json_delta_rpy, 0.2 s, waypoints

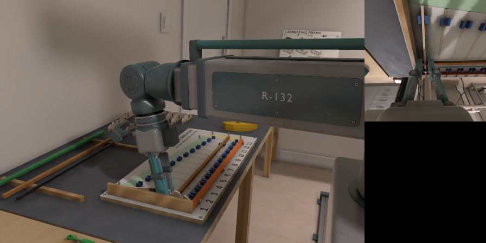R 466 -125 42, -22 2 -98, 0 -100 -2, 13. Camera 171 502 397, 36 -89 -29, -92 -39 2

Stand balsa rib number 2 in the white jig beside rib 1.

{"arm": {"position": {"x": 10.7, "y": -21.7, "z": 28.1}, "rotation": {"roll": 0.0, "pitch": 0.0, "yaw": -2.2}, "grip": 0.21}}
